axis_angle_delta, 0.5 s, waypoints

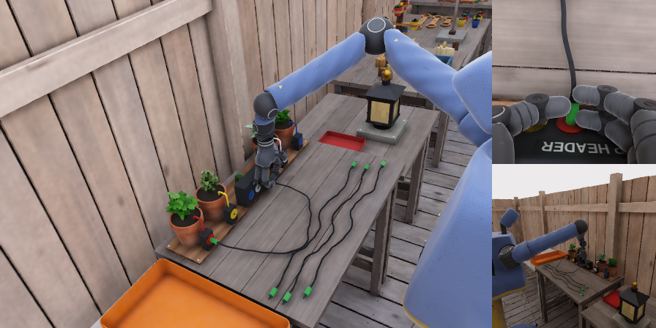R 807 -16 904, -1 -1 -100, -19 98 -1, 3, tips 0 -15 159, 15 8 161, -15 13 160. Base. Camera -112 859 1913, 63 -52 -58, -70 -71 -12

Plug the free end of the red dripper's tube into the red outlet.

position: 1.3 0.1 0.2; rotation: 0.06 -0.06 1.00 3.3; gripper: 0.0; thumb: 0.0 2.7 -2.1; index: 0.0 -2.5 -1.8; middle: 0.0 -2.3 -1.5
base: 0.0 0.0 0.0
